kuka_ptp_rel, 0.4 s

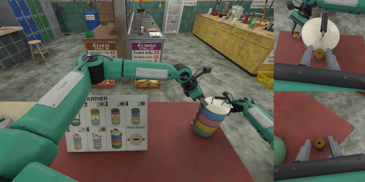R joints 63 27 -60 37 -73 66 -80, 812 -261 22, 22 67 -70, 95 -31 0, 45. L joints 93 14 -97 83 -75 40 -16, 650 -153 232, 14 -69 -71, -98 -19 0, 34. Torso joints 591. Base. Camera 138 26 643, 73 25 -63, 32 -95 0

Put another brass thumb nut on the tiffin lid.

R: PTP_REL {A1 -0.10, A2 -0.02, A3 -0.01, A4 0.02, A5 0.02, A6 -0.10, A7 -0.04}
